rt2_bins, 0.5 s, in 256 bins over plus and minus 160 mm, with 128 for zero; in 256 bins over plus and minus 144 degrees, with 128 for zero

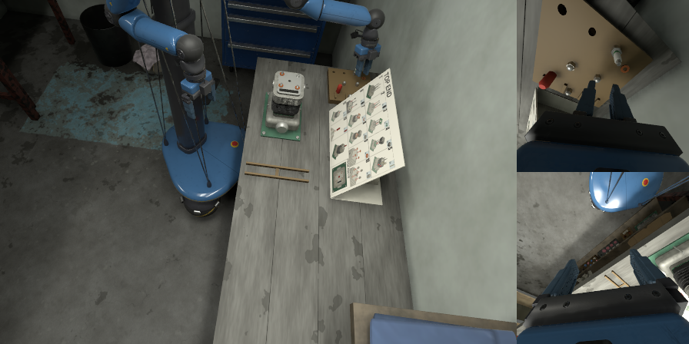R 218 -222 192, 10 0 -99, 0 100 0, 94. L 543 439 85, 21 -13 -97, 57 82 1, 28. Base. Camera 774 -759 1046, -25 45 -86, 80 59 8

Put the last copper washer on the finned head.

0 128 128 128 128 128 128 0 141 158 110 125 125 143 178 128 128 128
